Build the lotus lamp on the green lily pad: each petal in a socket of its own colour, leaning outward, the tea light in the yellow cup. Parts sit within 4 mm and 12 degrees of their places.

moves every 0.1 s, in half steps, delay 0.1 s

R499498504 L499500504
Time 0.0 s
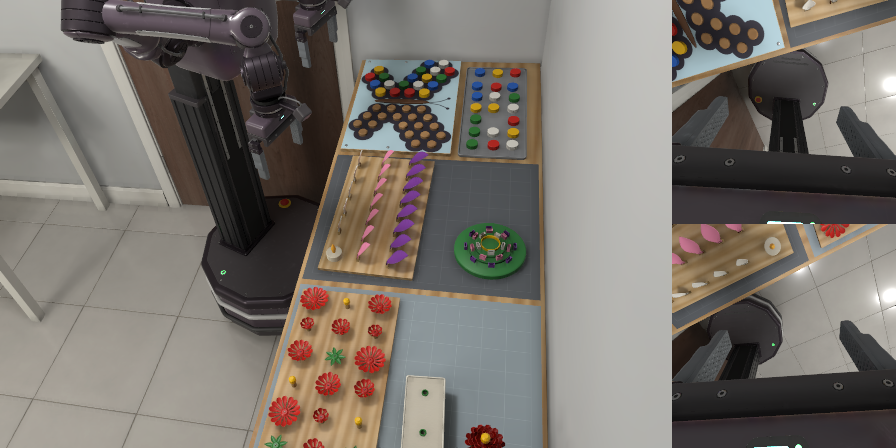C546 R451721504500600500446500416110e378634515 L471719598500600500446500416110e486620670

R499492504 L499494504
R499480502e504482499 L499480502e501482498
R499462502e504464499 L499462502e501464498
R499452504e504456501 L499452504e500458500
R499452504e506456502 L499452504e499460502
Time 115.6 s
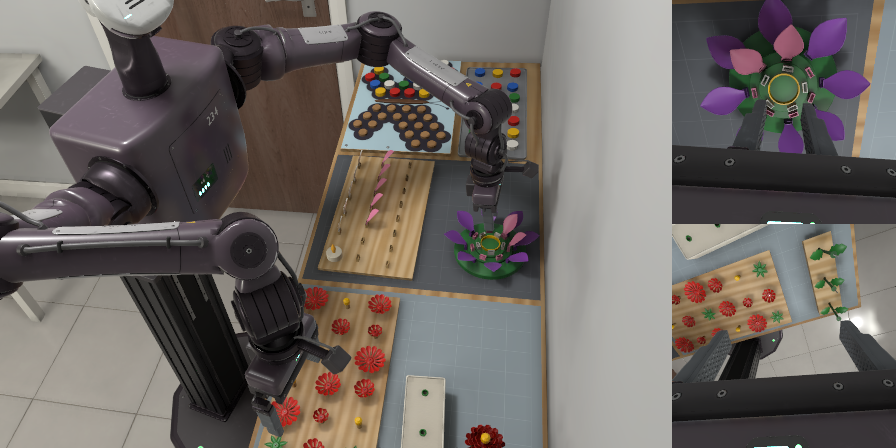C546 R466705361500600500459500409110e391619360 L558771496510599495468499405035e503682551

L386500542502496507500
L388500540502494507500
L390500541500494506500
L388502540500496506500
L388500540503496505500
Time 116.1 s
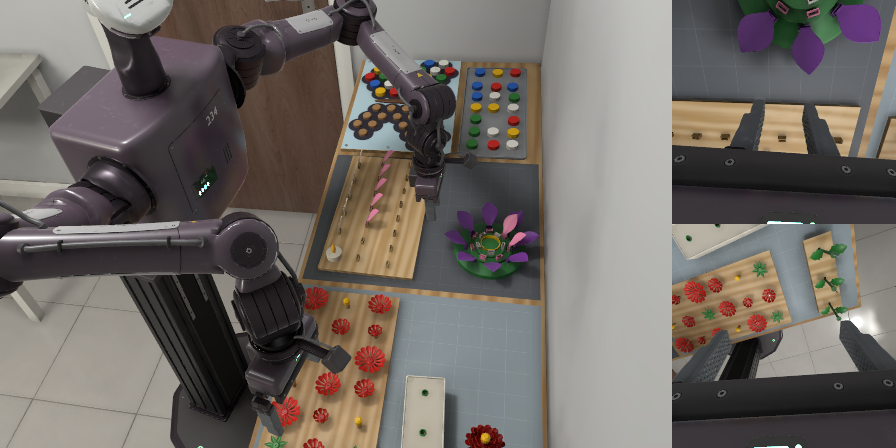C546 R466706361500600500459500409110e392619360 L527771507506600498473499404038e491680571

L390500541503496505500
L397500539500496506500
L414508531500496506500
L439520522
L466526511
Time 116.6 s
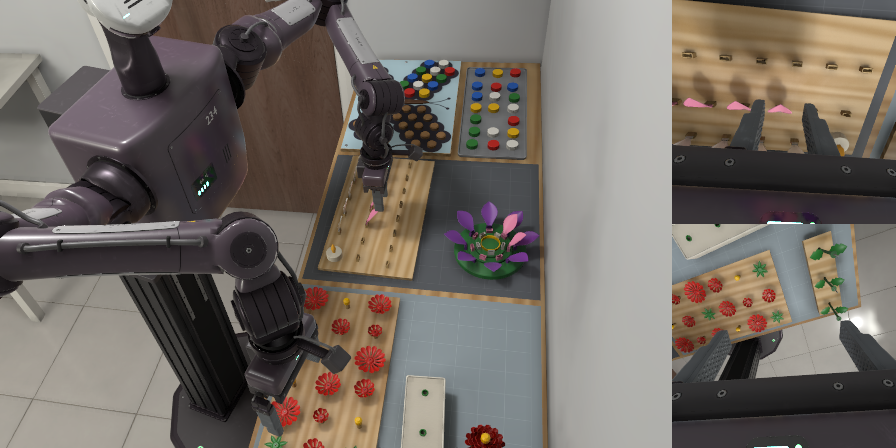C546 R466705361500600500459500409110e392619360 L499772517501600499477500403038e477675583

L484522506
L496512501
L498504499
hold
hold
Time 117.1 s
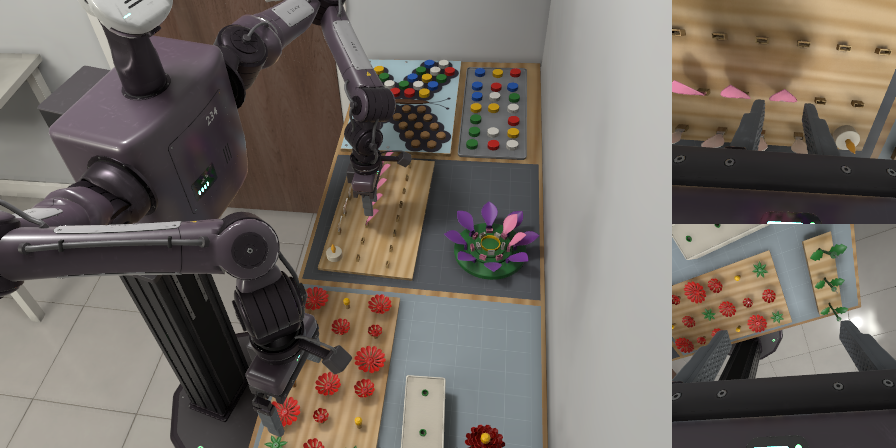C546 R466706361500600500459500409110e392619360 L494777519500600499477499403038e476675583

hold
hold
hold
L502500501
hold
hold
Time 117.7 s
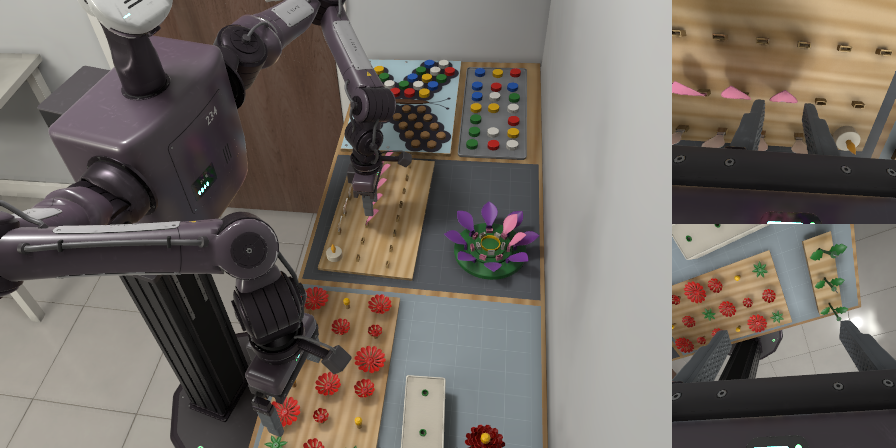C546 R466706361500600500459500409110e392619360 L495777519500600499477499403038e476675583

L498498499
hold
L498500499
L498506501502500501500
L498516501
L498524501
L496526501
L496524501
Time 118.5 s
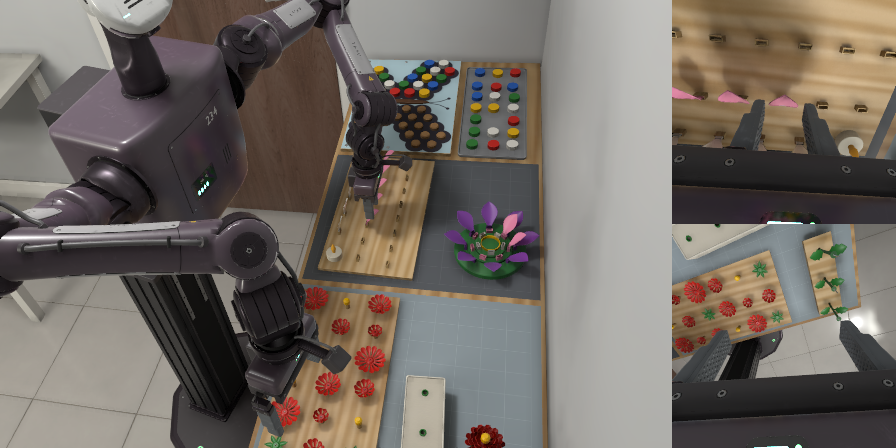C546 R466706361500600500459500409110e392619360 L495781519500600500477500403038e478677582

L498520499500500500496
L498512499
L498506499
hold
L498500501500500500496
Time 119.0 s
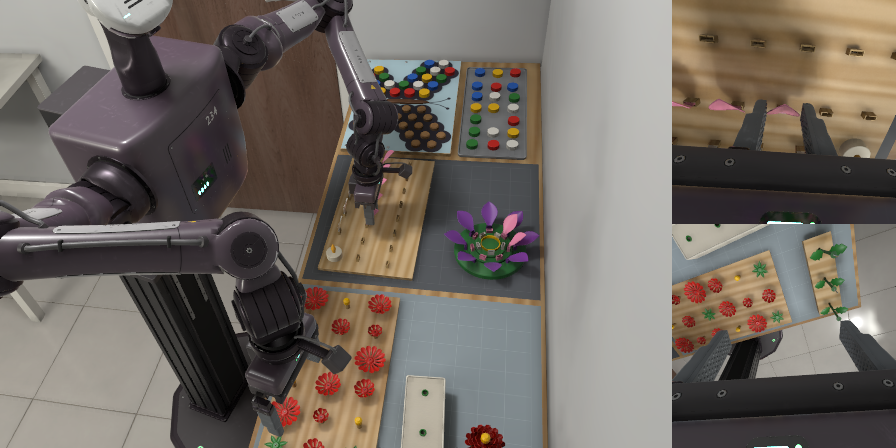C546 R466706361500600500459500409110e392619360 L494786519500600500477500403034e479679581

hold
L498498501500500500496
hold
L500498500500500500496
L500498500500500500506
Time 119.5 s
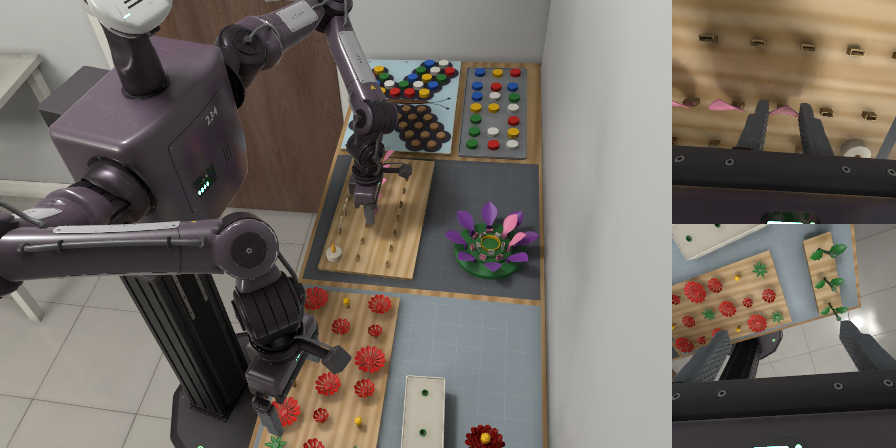C546 R466706361500600500459500409110e392619360 L494785519500600500477500403030e479679581

L498498499500500500506
L498498499501500498506
L498496499501500498506
hold
L498498501500500500506
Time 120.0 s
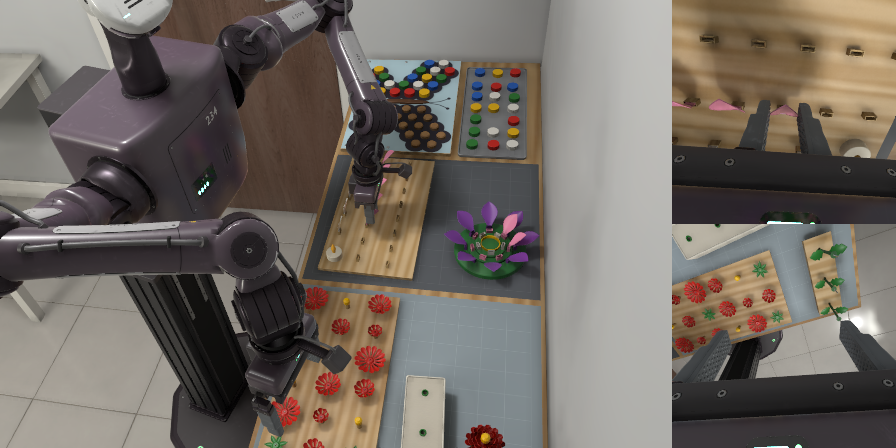C546 R466706361500600500459500409110e392619360 L494785519500600501477501403027e479679581

hold
L498500501500500500506
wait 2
L498498499
L498498499500500500506
L498492499
L498482499
L502462499
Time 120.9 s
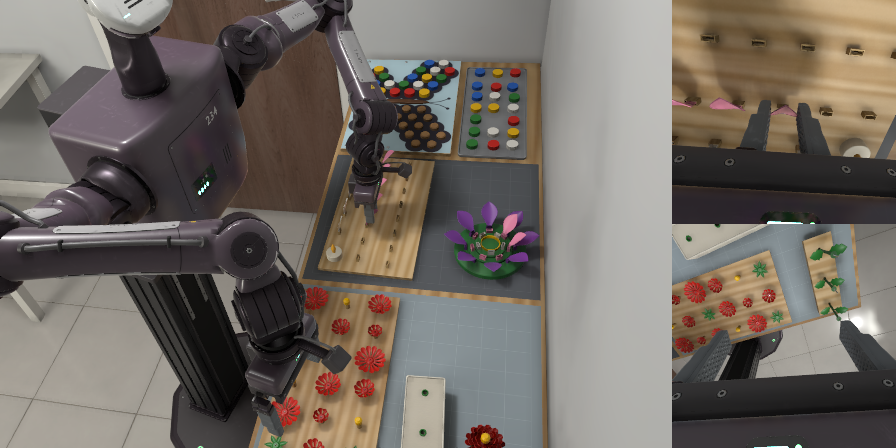C546 R466706361500600500459500409110e392619360 L494785519500600501477501403026e479678581

L507438496500502500500
L522438488500510500500
L547458476500520500500e528500481
L572480461498530499500
L594492450499538498500
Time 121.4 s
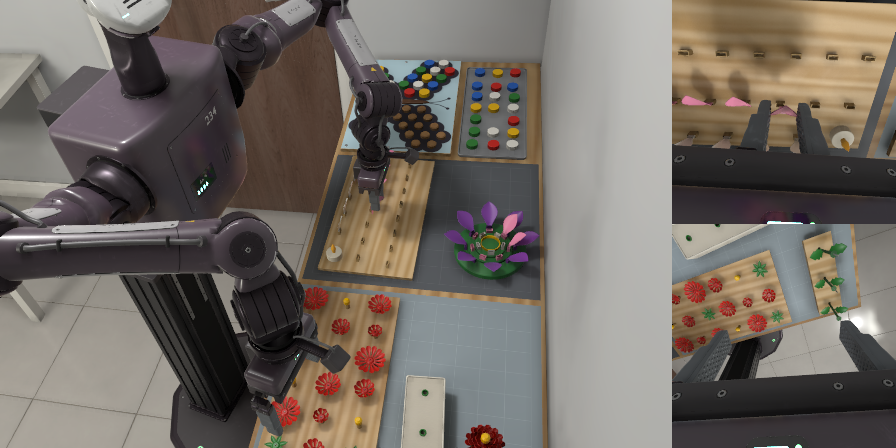C546 R466705361500600500459500409110e392619360 L503771515500600500466500406026e482676579

L601500446499540498500
L604500443499542496500
L604498443497544495500e556512431
L602496444497542497500e553506426
L602496444497542497500e551506417
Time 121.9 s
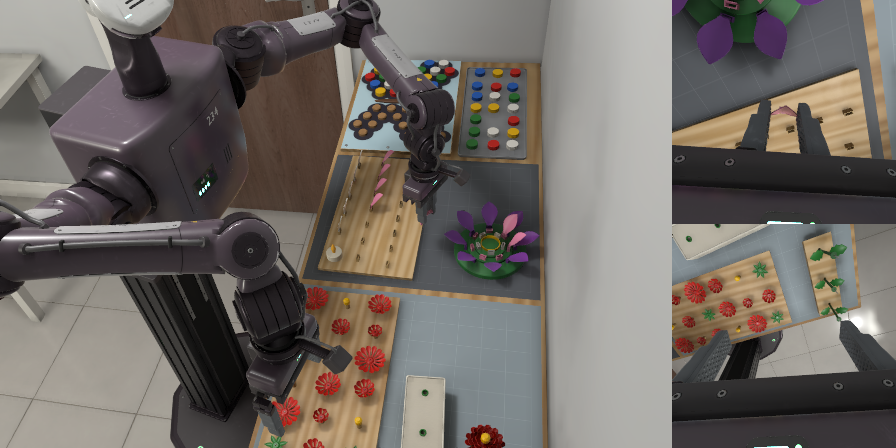C546 R466706361500600500459500409110e392619360 L529771501502600498435499424026e495681565

L602498442497544497500e547504410
L602498444497542497500
L596500451499538496500
L579502458499532496500
L554508472499524498500
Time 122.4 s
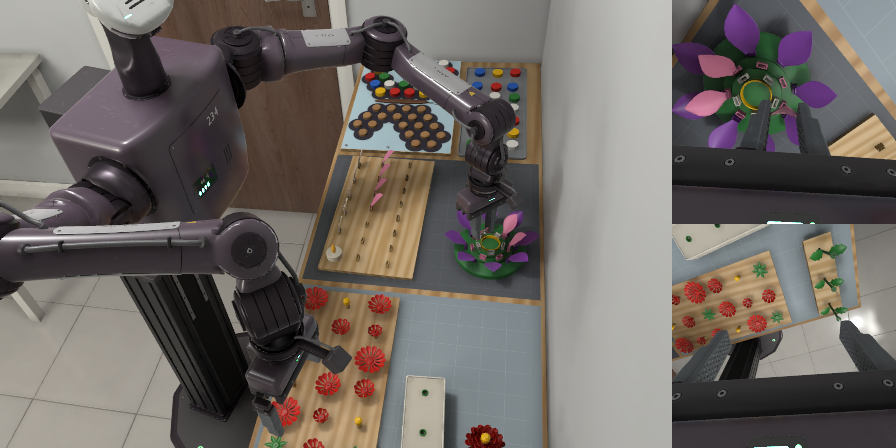C546 R466706361500600500459500409110e392619360 L558771485501600495410499456026e507681540

L529512486499514498500
L511510497
L501508502
L498504501500500500500
hold
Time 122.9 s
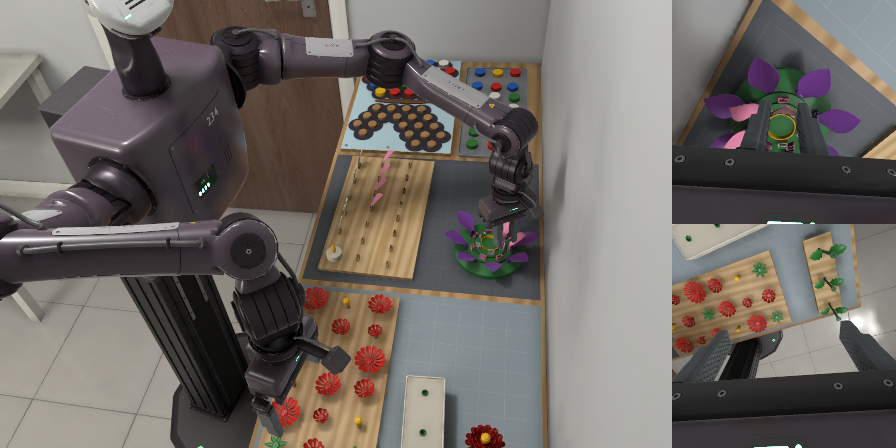C546 R466706361500600500459500409110e391619360 L566774481502600494406500467026e509682529

hold
hold
hold
L495496503
L494496505
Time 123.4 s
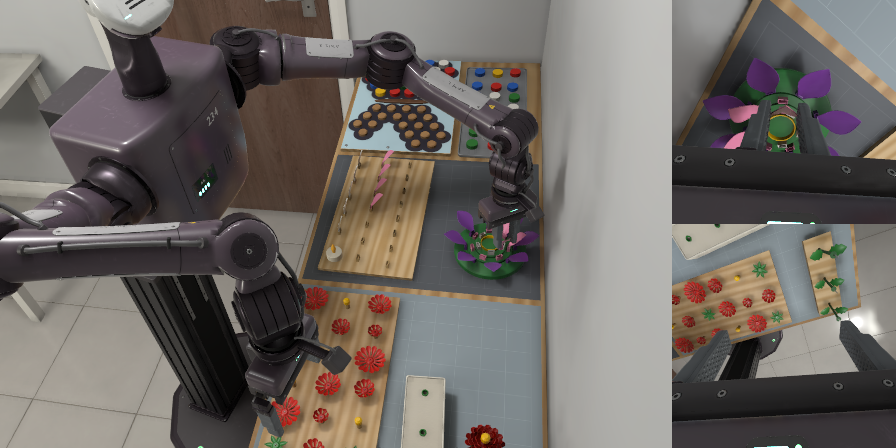C546 R466706361500600500459500409110e391619360 L566774481502600494406500467026e509682529

hold
hold
hold
L496508501502500501500
L496516501503502503500
L498520499503502503500
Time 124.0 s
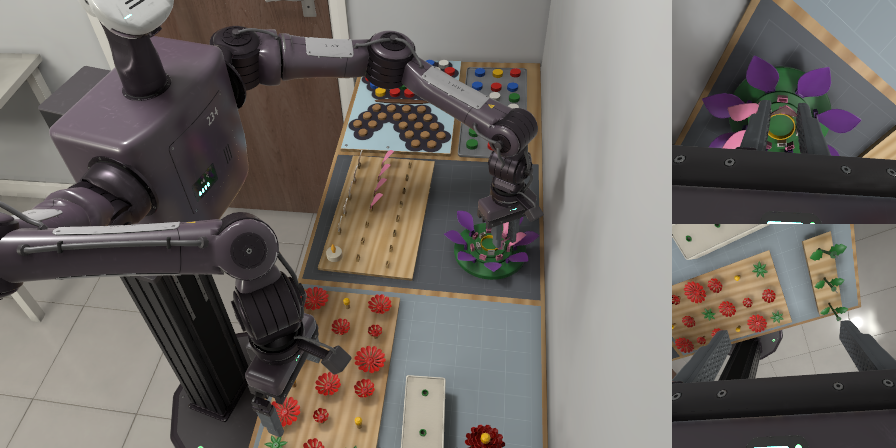C546 R466706361500600500459500409110e391619360 L566775481501600495405499467026e509683527

L498520499504500501500
L498520501
L497516503
L497512503
L498510501
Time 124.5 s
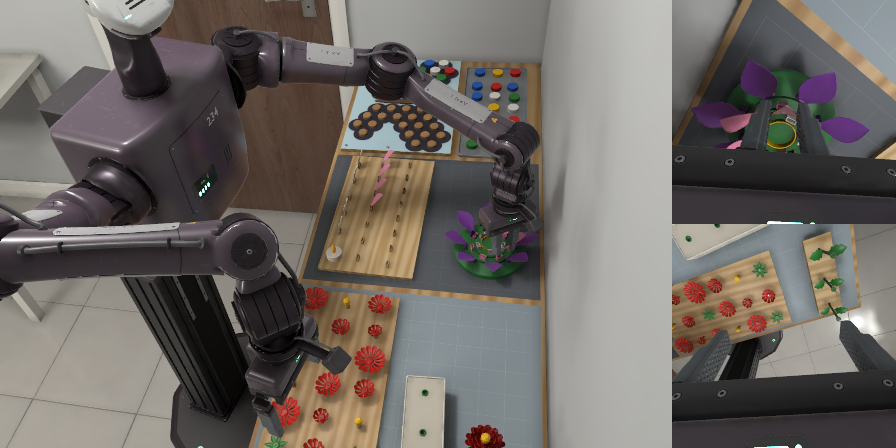C546 R466706360500600500459500409110e391619360 L566780481500600497405499468026e509685523

L498508501
L496504501
L496502501
hold
hold
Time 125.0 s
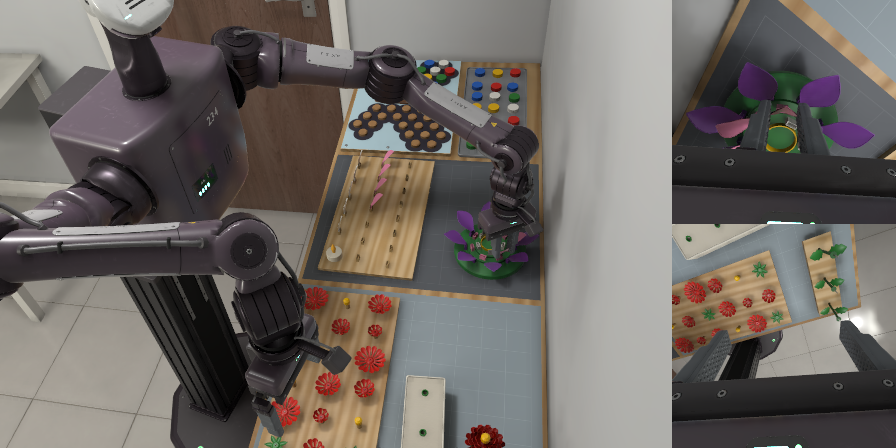C546 R466706360500600500459500409110e391619360 L566783481500600497405499468026e509686522

L497498503500500500510
L497498503500500500509
hold
hold
hold
hold
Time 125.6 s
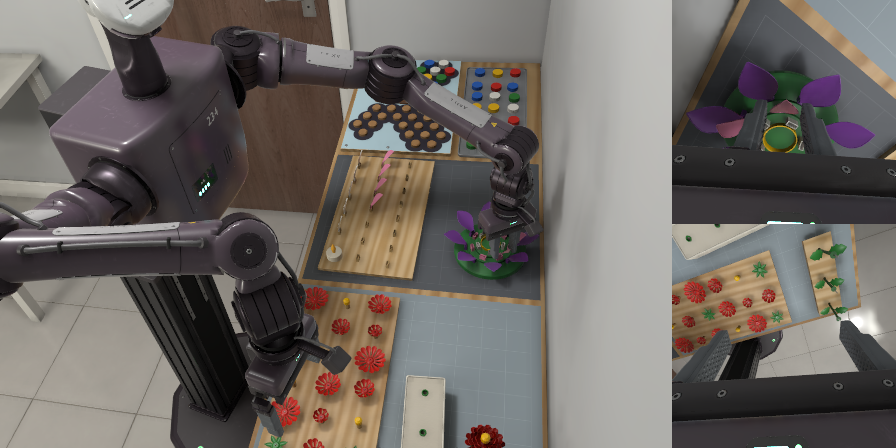C546 R466706360500600500459500409110e391619360 L566783481500600497405499468035e509686522

L496496501
L496488501
L498480501
L498472501
L494468505
L482480513500494500500
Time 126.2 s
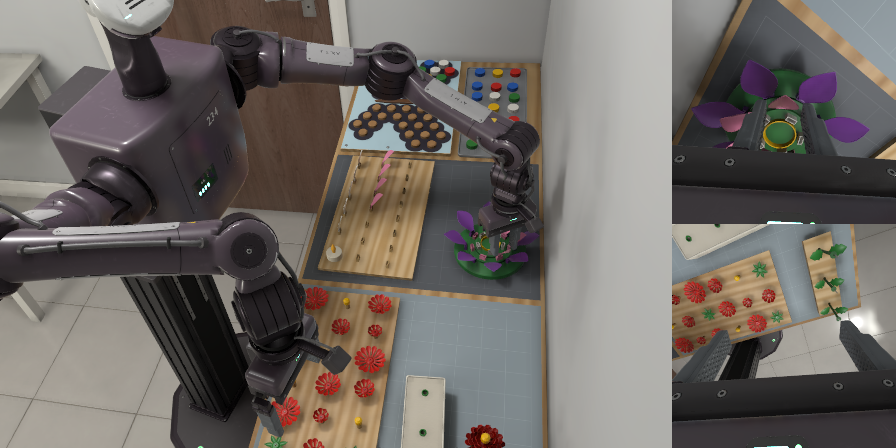C546 R466706361500600500459500409110e391619360 L566779481500600497405499468035e509685524

L464494525500486500503
L442498543500476500500e488500578
L424498559500468500500e478498596
L411498568500464500500
L405500570501462502500
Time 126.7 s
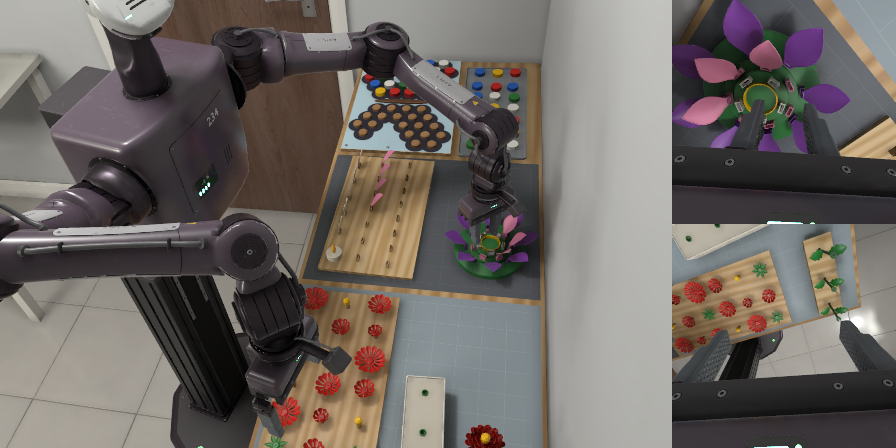C546 R466706360500600500459500409110e391619360 L554776490501600497412500452038e506683543

L405500570501460502500
L405500568499460502500
L405498568499460502500
L404498572502460501500
L405500570502462501500
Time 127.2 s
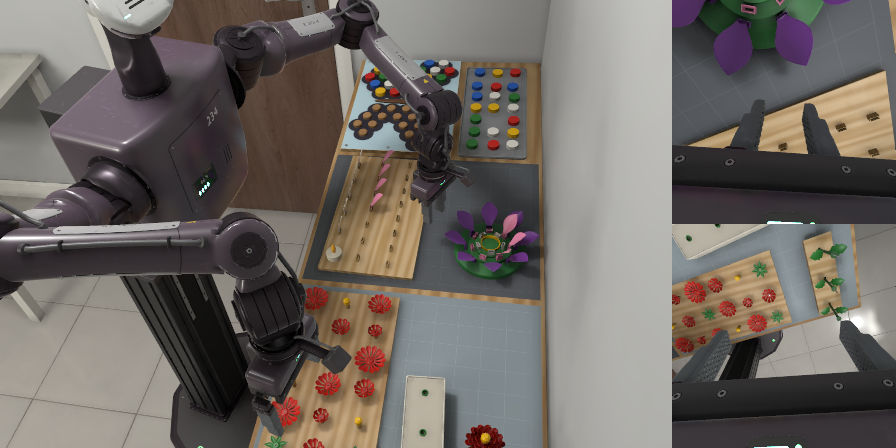C546 R466706361500600500459500409110e392619360 L528776509501600498437499422038e491681570

L405500570501462502500
L410500565499462502500
L418500559499466502500
L437500546501474502500
L458502529501484502500
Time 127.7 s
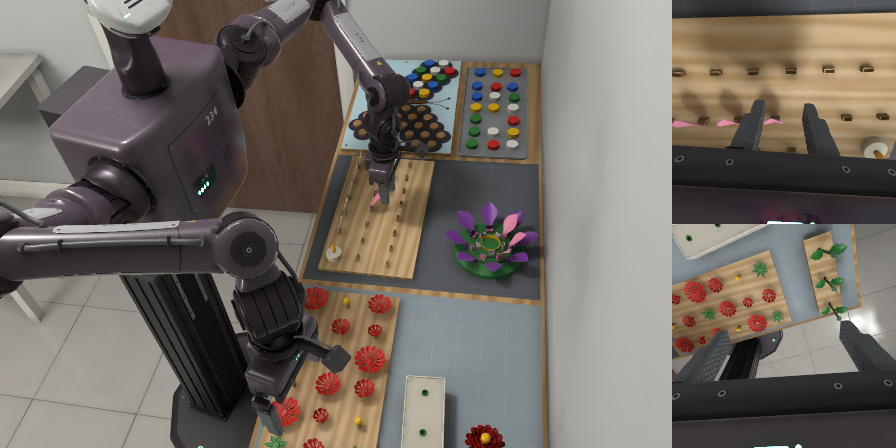C546 R466705361500600500459500409110e392619360 L503777528501600499469500405038e472672586

L479502515500492500500
L493500504
hold
hold
hold
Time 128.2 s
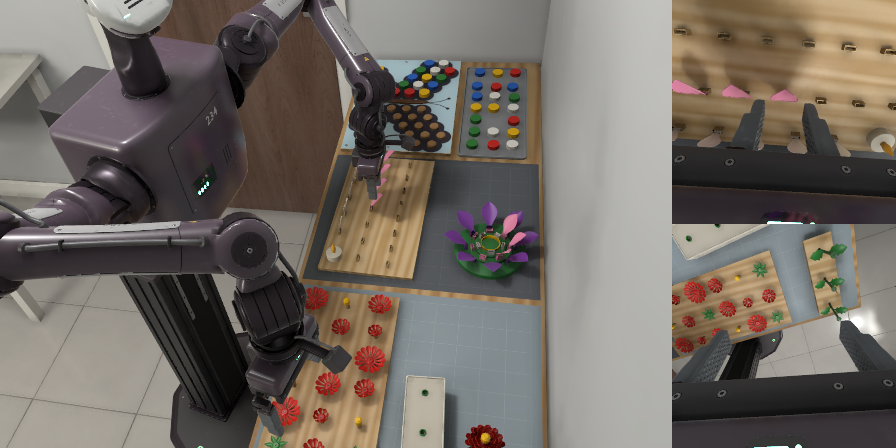C546 R466706361500600500459500409110e392619360 L497777532500600500477500403038e468668588

hold
hold
L500500500
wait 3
L498508499
L498516499
